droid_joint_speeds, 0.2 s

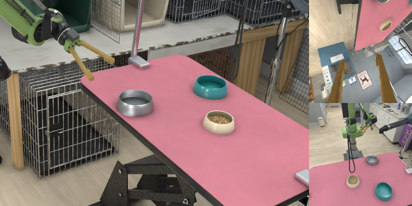R joints -24 10 134 -63 88 -73, 617 4 269, 38 -80 -46, 92 28 26, 96. Torso joints 295. Camera -240 -1422 1071, 54 69 -49, 81 -58 8

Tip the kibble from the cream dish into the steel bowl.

[0.36, 0.18, -0.15, 0.40, -0.21, 0.38, 0.00, 0.000]
